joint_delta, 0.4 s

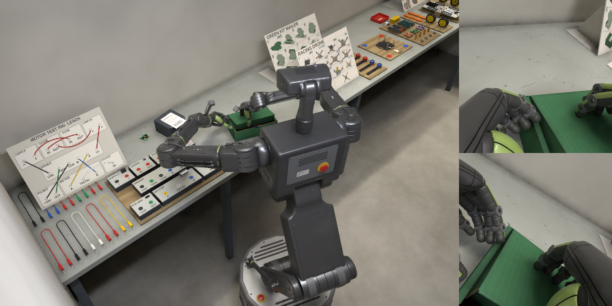R joints 85 13 -91 101 44 -88 89, 495 38 942, 6 -1 -100, 100 1 6, 65, tips 16 17 124, 21 95 124, 4 99 124, -13 91 121, -28 86 109. L joints 71 57 -85 97 106 -29 41, 518 125 931, -19 -79 -58, -98 10 18, 65, tips 15 -6 125, 22 -86 126, 4 -86 125, -12 -88 122, -27 -88 109. Torso joints 410. Base. Camera -948 605 2212, 68 -22 -69, -34 -94 -3

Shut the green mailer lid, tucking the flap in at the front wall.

R493498503486530504487480t501524494i500474499m500480500r500495500l500498500 L500494488490497482511502t500500500i486501499m502497501r500500500l500498499 B500500500
